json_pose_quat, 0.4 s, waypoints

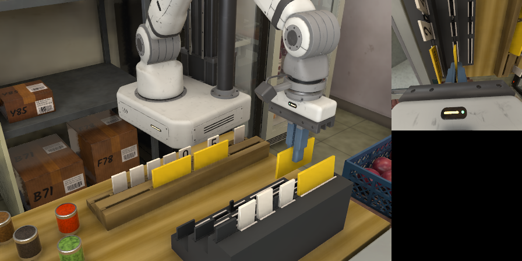R 216 603 152, 0 0 -100, -11 -99 0, 4. Base. Camera 787 950 558, -59 -64 -49, -73 68 -1
{"arm": {"position": [0.216, 0.603, 0.152], "rotation": [0.000, -0.999, 0.053, -0.001], "gripper": 0.004}, "base": [0.000, 0.000, 0.000]}

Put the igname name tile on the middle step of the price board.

{"arm": {"position": [0.216, 0.604, 0.143], "rotation": [0.001, -0.999, 0.053, -0.002], "gripper": 0.000}}
